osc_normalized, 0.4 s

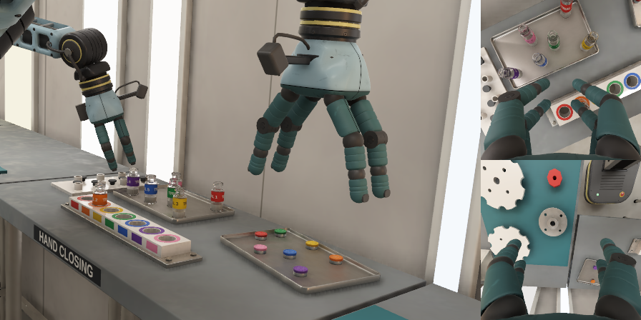R 315 -495 214, 0 0 -100, 0 100 0, 112, tips 19 -66 131, 19 66 131, -19 66 131, -19 -66 131. L 489 112 108, 29 -17 -94, -50 -87 0, 32, tips 19 24 131, 19 -24 131, -19 -24 131, -19 24 132. Base. Camera -165 -859 332, 70 69 -18, 71 -70 7

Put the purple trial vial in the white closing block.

[0.000, 0.000, 0.000, 0.000, 0.000, 0.000, -1.00, 0.000, 0.000, 0.000, 0.000, 0.000, 0.000, 0.000, 0.000, 0.000, 0.000, 0.000, 0.000, 0.395, 0.287, -0.001, 0.000, 0.000, 0.000, 0.43, 0.000, 0.000, 0.000, 0.000, 0.000, 0.000, 0.000, 0.000, 0.000, 0.000, 0.000, 0.000, 0.000, 0.000, 0.000]
